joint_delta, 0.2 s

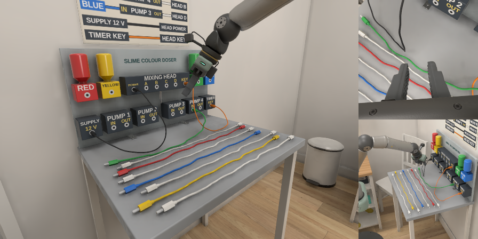R joints 54 33 62 104 -12 33 -34, 618 14 197, 43 36 -83, 63 -77 0, 26. Torso joints 432. Camera 127 422 287, 76 -58 -28, -61 -79 -4

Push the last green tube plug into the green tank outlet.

R438515497480489512498500
